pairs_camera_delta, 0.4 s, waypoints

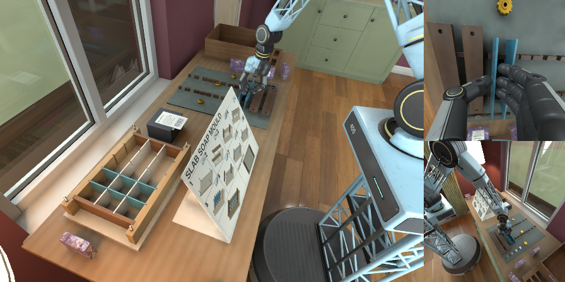R 188 -256 1173, -16 66 74, -93 -34 10, 8, tips 0 -17 175, 30 15 178, 0 14 178, -30 14 178. Base. Camera 726, 6 -69 -72

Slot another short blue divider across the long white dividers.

position x=+0 y=+0 z=+0 rotation rx=-0.2 ry=+0.5 rz=-0.5 grip=-7 thumb thumb_x=+0 thumb_y=+4 thumb_z=+0 index index_x=+0 index_y=-5 index_z=+0 middle middle_x=+0 middle_y=-4 middle_z=+0 ring ring_x=+0 ring_y=-5 ring_z=+0 | base forward=+0 left=+0 turn_left=+0.0
